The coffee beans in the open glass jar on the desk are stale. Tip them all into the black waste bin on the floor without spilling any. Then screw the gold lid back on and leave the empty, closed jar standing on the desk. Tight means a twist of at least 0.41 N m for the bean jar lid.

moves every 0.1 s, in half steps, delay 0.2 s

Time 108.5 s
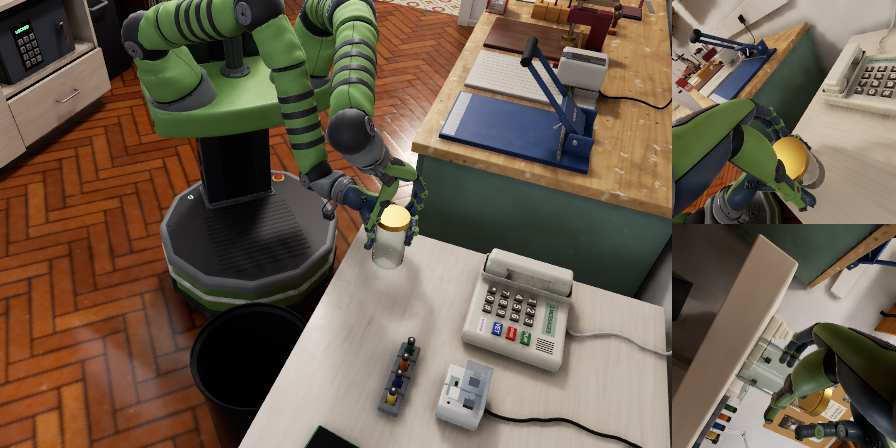C542 R531698461521500402598500521071t515499646i523585644m506585644e462611541 L533683463500600499416499446086t515512645i523411644m506411644e510614545

Lt500496501i500505500m500501500
Lt500496501i499500500
Rt501524502i499478496 Lt500495501i500499500
hold
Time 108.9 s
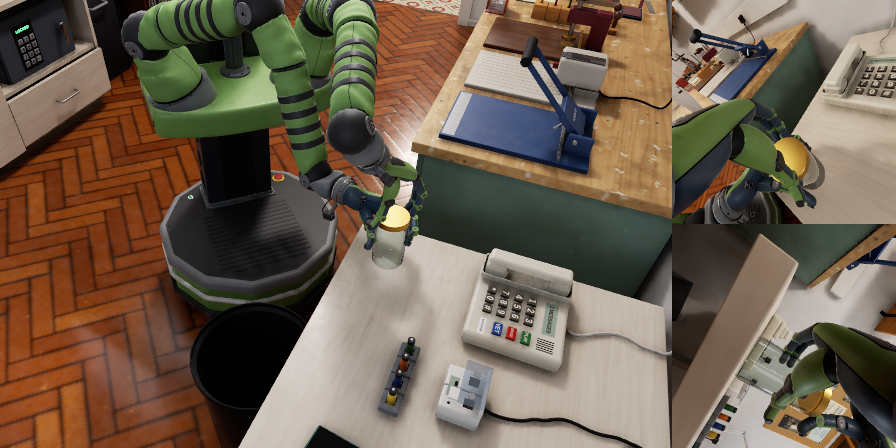C542 R531698461521500402598500521071t515499646i523585644m506585644e462611541 L533683463500600499416500446076t515507644i524416644m506415644e510614545

Lt500496501
Lt500495501
L497502503t499500500
L497508503t500490502i499508499m500505499
L497512503t500479504i499516498m500509498
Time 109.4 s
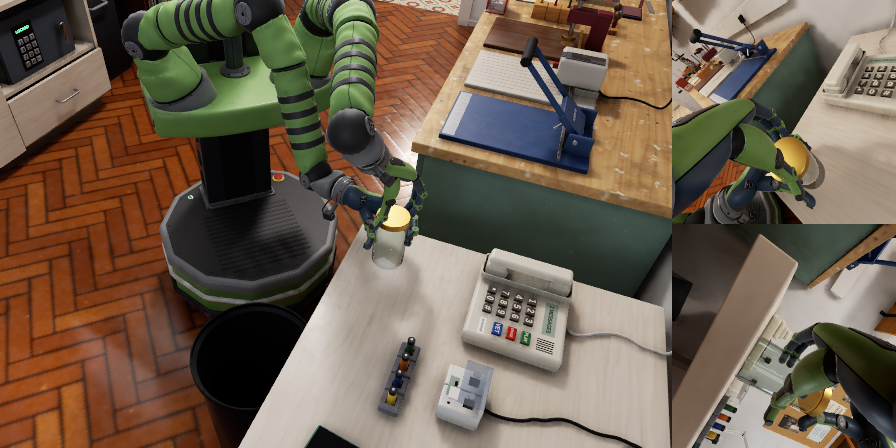C542 R531698461521500402598499521072t515498645i523585644m506585644e462611541 L533683463500600499416499446072t515501645i524414644m506414644e510614545

L499514501t501469503i498521496m500512497
hold
Lt501470503m500512498
Li498520497
Rt501524503m500486498 L497512503
L499510504
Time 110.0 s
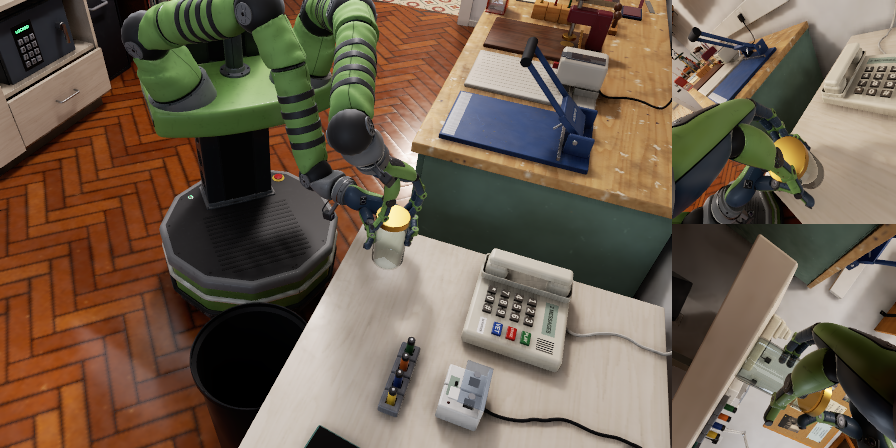C542 R531698461521500402598499521072t515498645i523585644m506585644e462611541 L532683462500600499416499446068t515499645i523416644m506415644e510614545

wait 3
L497512503501508499500
L497510503501520499500
L497510506501542499500
L497510506501566499500
L497510506501584499500
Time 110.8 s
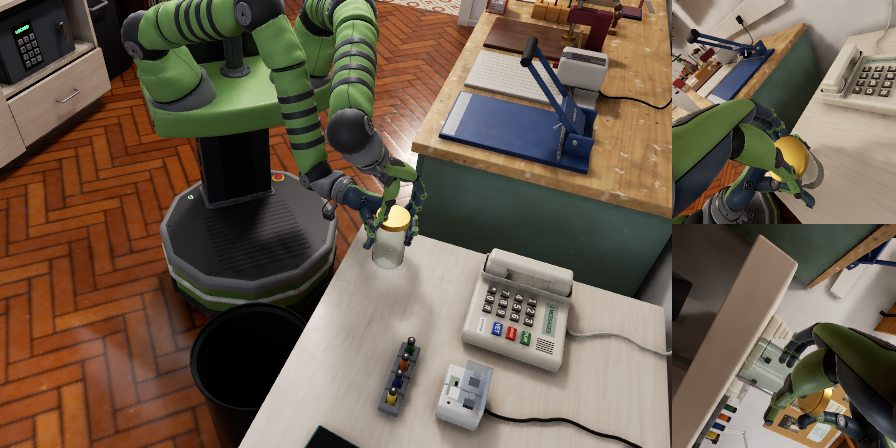C542 R531698461521500402598499521072t515498645i523585644m506585644e462611541 L532683462500600499414499448068t515499645i523416644m506415644e510613545

L497510509501596499500
L497510509501602499500
L499510510501604499500
L500510508501604499500
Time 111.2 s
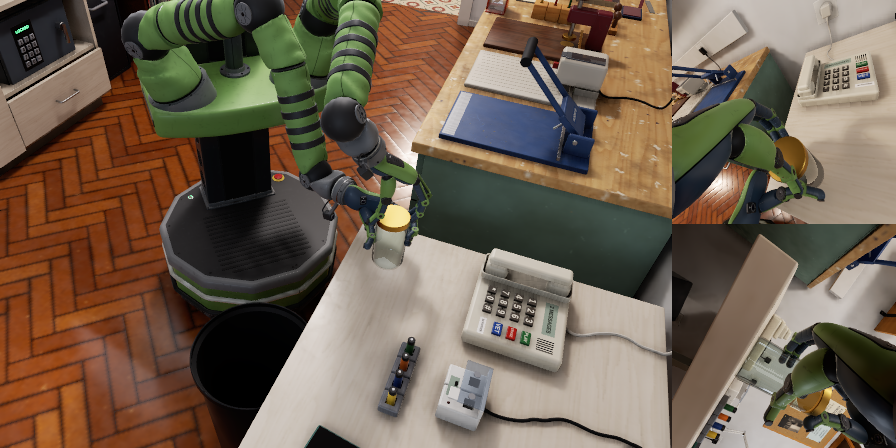C542 R531698461521500402598499521072t515498645i523585644m506585644e462611541 L532683463500600499401500486068t514499645i523416644m506415644e514600553

Rt502523503m499487497 L500510508500604500500
L500510508499604499500t503471503
L502510510499604499500
L503510508499602499500
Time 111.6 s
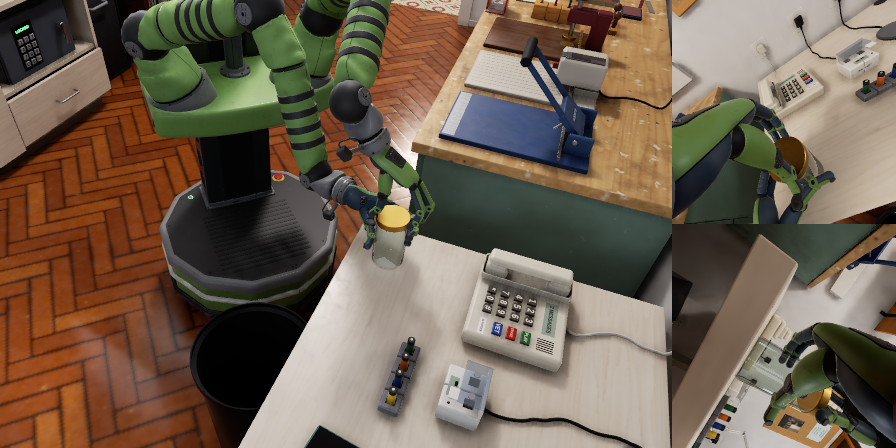C542 R531698461521500402598499521072t515498645i523585644m506585644e462611541 L532683463499600500409500542068t514499645i523417644m506416644e522589563

L502512507499602499500
L502512507499598499500
L503512506499594499500
L503512506499588499500
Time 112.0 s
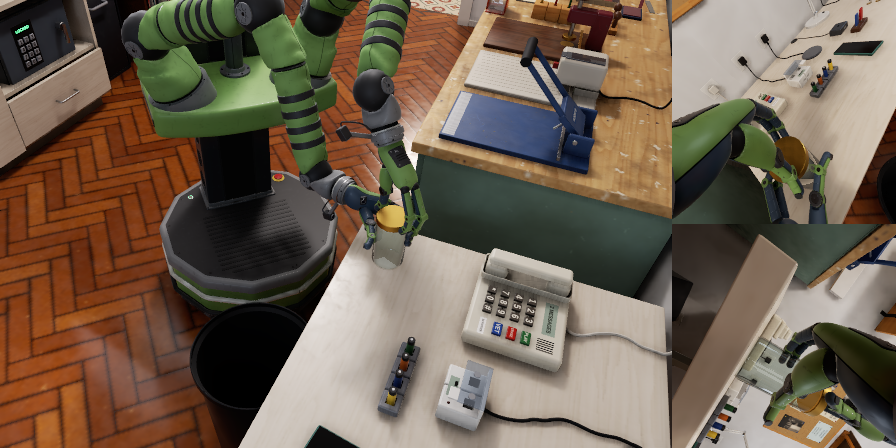C542 R531698461520500402598500520072t515498645i523584644m506585644e462611541 L532683464499600500446500584068t515500645i523417644m506416644e533585572

L504512504499582499500
L504512504497578500500
L504512501499578501500
L504512501499578501500
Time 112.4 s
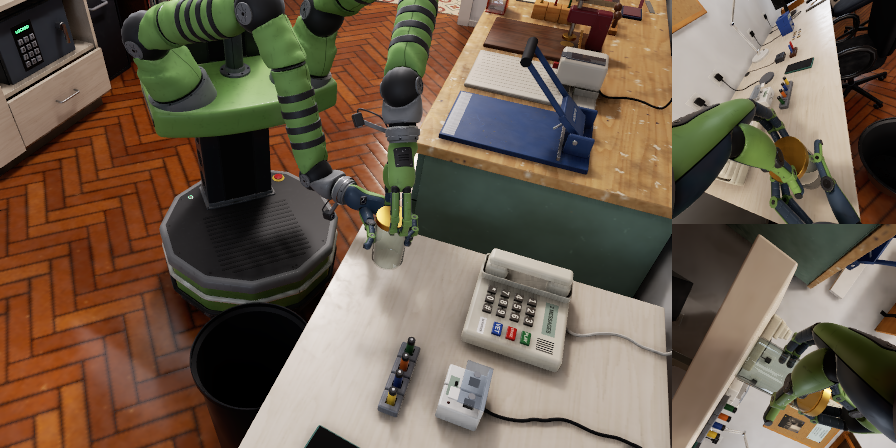C542 R531698461520500402598500520072t515497645i523584644m506585644e462611541 L533683465500600500494500600068t515500645i523417644m506416644e548591577

L504512501499582501500
L504510501499586501500
L504510501499590501500
L506512500499596501500
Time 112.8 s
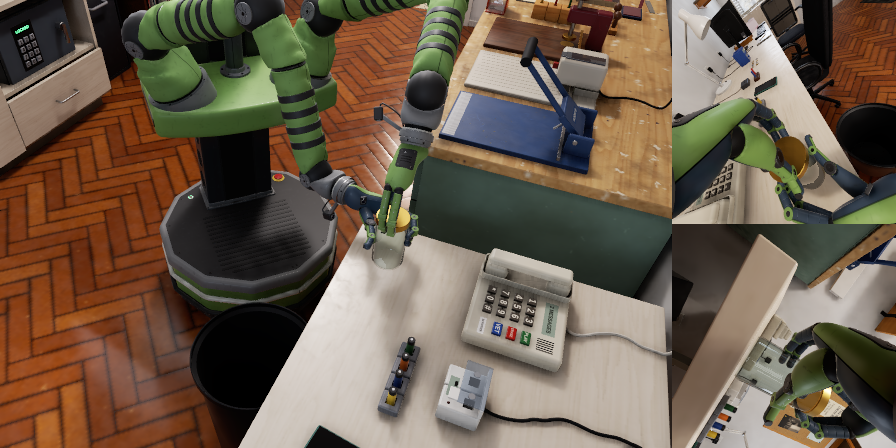C542 R531698461520500402598500520072t515497645i523584644m506585644e462611541 L533683465500600500536500593068t515500645i523417644m506416644e562606578

L504512498499600501500
L504512498499602501500t500471503m500511498
L501512499500602500500
L501512499500592500500
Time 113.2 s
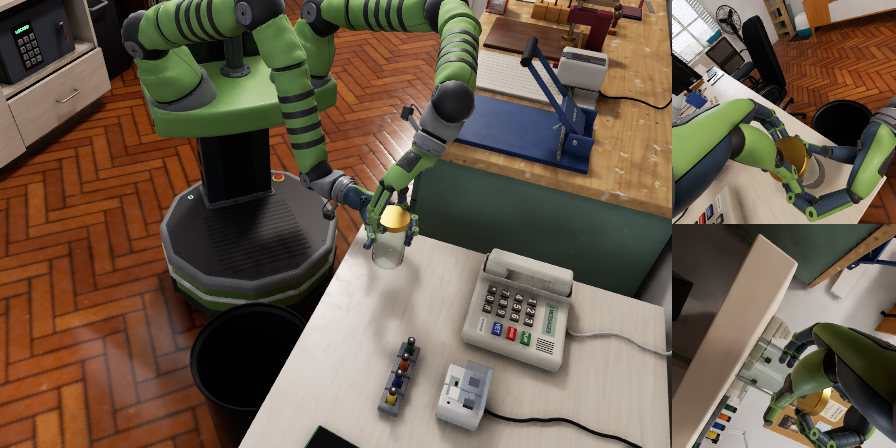C542 R531698461521500402598500521072t515497645i523584644m506585644e462611541 L534683464500600500577500564068t516500645i523417644m506416644e565623572

Rt501522503i498479497m500487498 L500510500500574500500
L500510500500550500500
L499510501500528500500
hold
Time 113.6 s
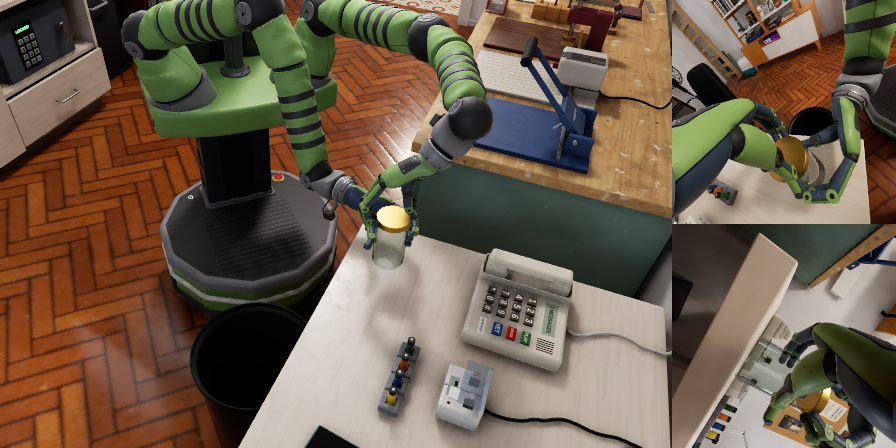C542 R531698461521500402598500521072t515497645i523584644m506585644e462611541 L535683464500600499599500517068t515500645i523417644m505416644e554633559

hold
hold
hold
L499508501t500486503i499510499m500506500
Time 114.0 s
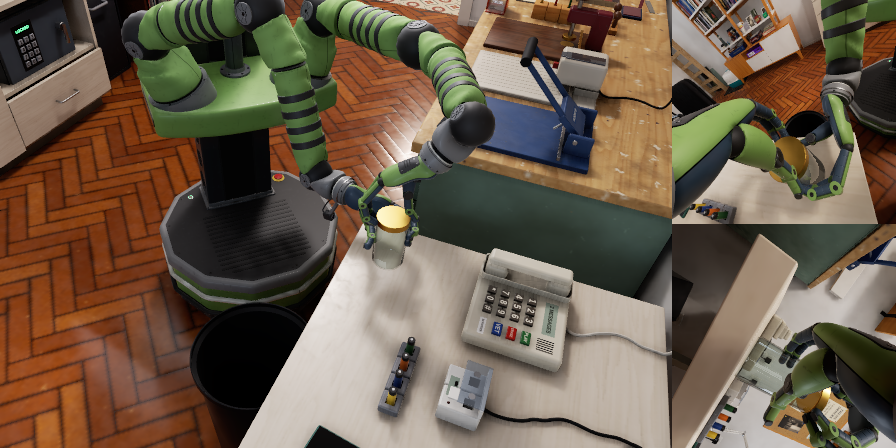C542 R531698461521500402598500521072t515497645i523584644m506585645e462611541 L535684464500600499600500505068t515500645i523417644m505416644e549634555

L499504501t500499500i500500501m500501500
Lt500501500i500499500m500499500
Lt500501500i500499500m500498500
L499504501500492500500t500501500i500498500m500498500
L500502503500480500500t500501500i500497500m500497500
L499500504499456501500t500508499i500492500m500492500
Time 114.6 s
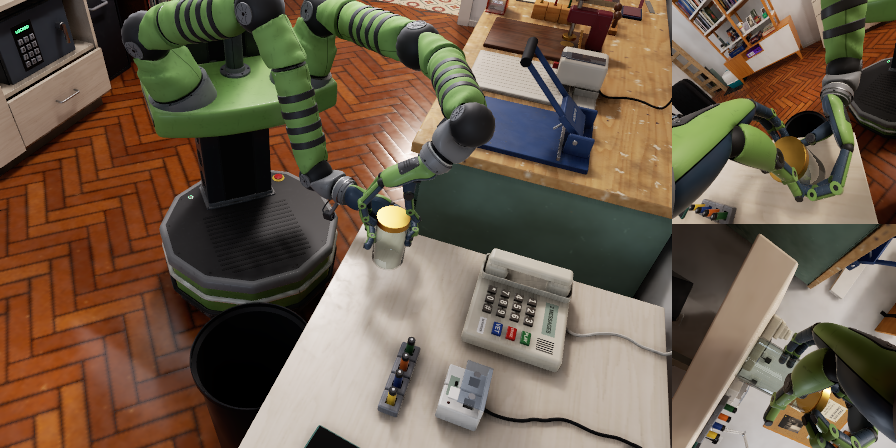C542 R531698461521500402598500521072t515497645i523584644m506585645e462611541 L535684464500600499600500505074t515503644i523415644m505414644e549634555

L497500506499434501500t500510498m500494500
L496498507499412501500t500507498i500496499e584454585
L496498507500398503500t500502499e572438590
L494496506499390501500t500499500m501500500e549416585
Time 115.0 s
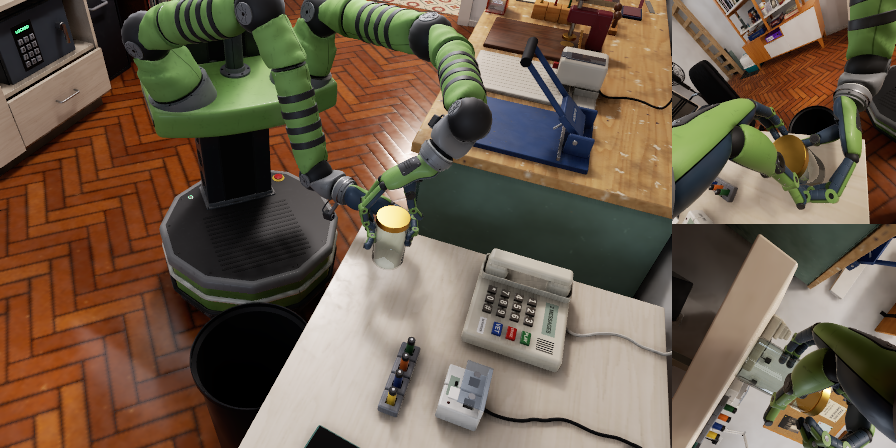C542 R531698461521500402598500521072t515497645i523584644m506585645e462611541 L535684464501600499595500530089t515511643i523407644m505407644e557631561

L494498506499388501500
L492498506497392503500
L490498505497398503500
L492498503497406503500
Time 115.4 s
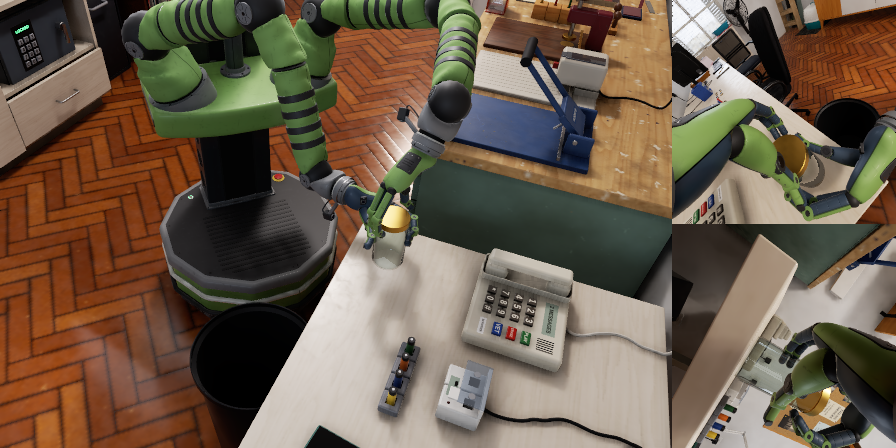C542 R531698461521500402598500521072t515497645i523584644m506585645e462611541 L534684465501600501562499579090t515511643i523407643m506407644e566619574

L493496502497410500500
L496496502497418500500
L497494500497432500500e406424486
L499492501499452499500
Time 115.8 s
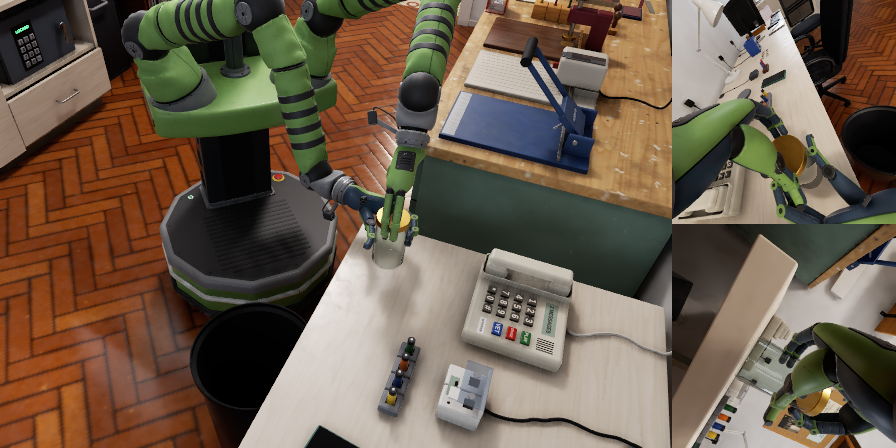C542 R531698461521500402598500521072t515497645i523584644m506585645e462611541 L533685465500600500513500599089t515511643i523407643m506407644e556598578

L500494500499472499500
hold
hold
hold
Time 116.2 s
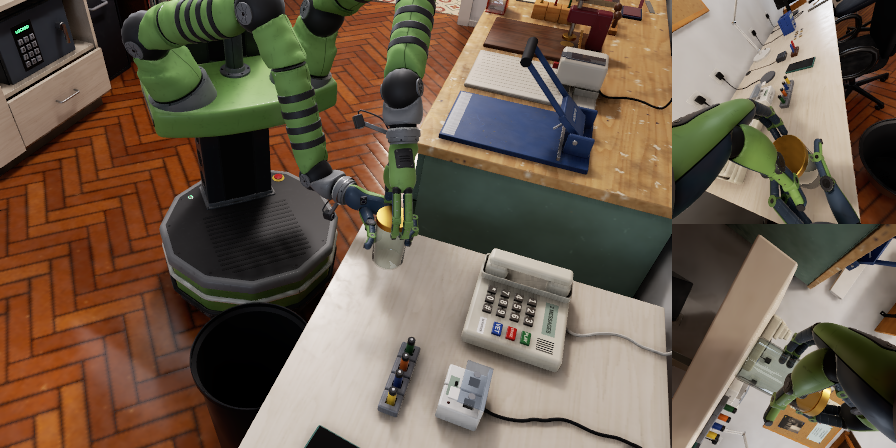C542 R531698461521500402598500521072t515497645i523584644m506585645e462611541 L533684465499600499486501599089t515511643i523407643m506407644e543588577

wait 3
L496498502
hold
hold
L496498502
hold
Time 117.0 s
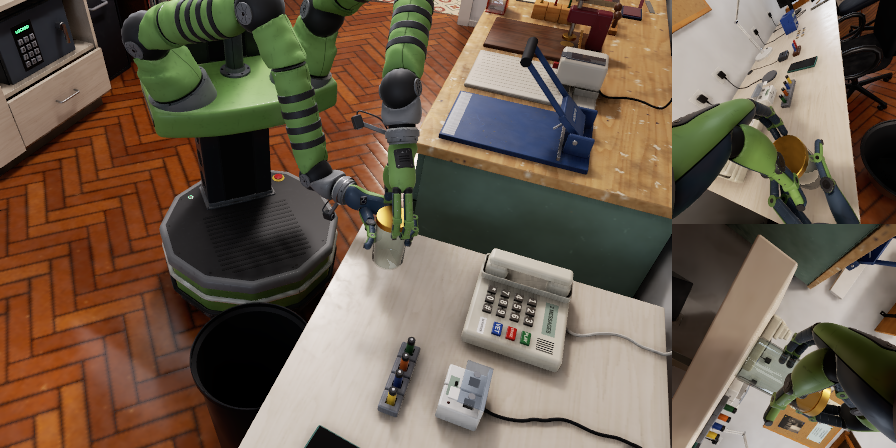C542 R531698461521500402598500521072t515497645i523584644m506585645e462611541 L533684465500600499485501599089t515511643i523407643m506407644e542587576

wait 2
Lt500495501i500505501m500504500
Li500506500m500505499
Lt500495501i500506500m500505499
Lt500496501i500505500m500505500
Lt500495501i500505500m500505500
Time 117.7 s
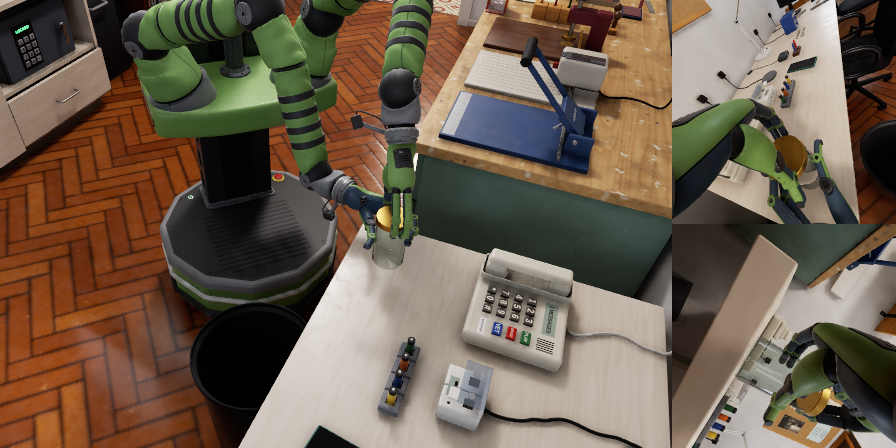C542 R531698461521500402598500521072t515497645i523584644m506585645e462611541 L533684465500600499485501599082t515508643i523411644m506410644e542587576

Lt500495501i500500501m500505500
L499500501t500498501i500502500m500501500
Rt500521503m500488498 L499504501t500487503i499510499m500504499
L499510501t500476504i499518497m500509498
L499514501t501470504i498520497m500511498
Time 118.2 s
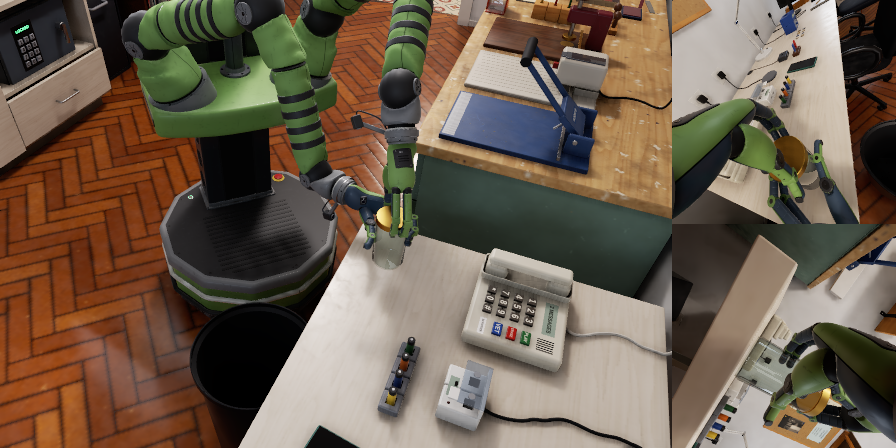C542 R531698461521500402598500521072t515497645i523584644m506585645e462611541 L533684465500600499485501599074t515504644i523414644m506414644e542587576

L499516501
L499514501t501470503i498520496m500512498
hold
L499512501
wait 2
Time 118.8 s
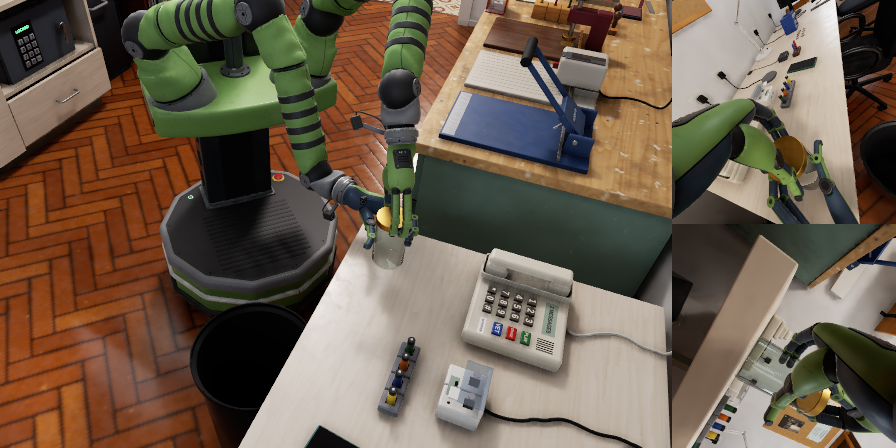C542 R531698461521500402598500521072t514498645i523584644m506585645e462611541 L533684465500600499485501599070t514502645i523417643m506415643e542587576

hold
L500510503
L500510503500504500500
L500510503500512500500
L500512503500524500500
L500512503501542499500
L501512501501556499500t503470504
L503512503500566500500
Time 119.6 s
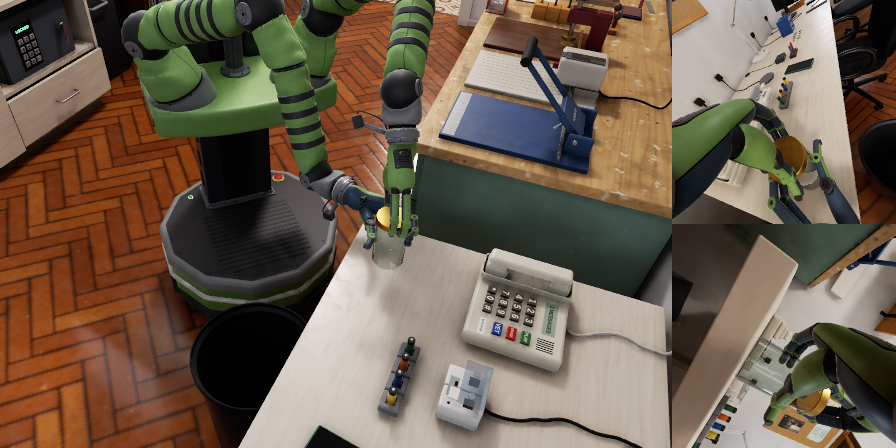C542 R531698461521500402598500521072t514498645i523584644m506585645e462611541 L533684465500600499490501600070t514502645i523417643m506415643e544588577

L503510503500570500500
L503510503500574500500
L501512501500574500500
L503512500501572501500
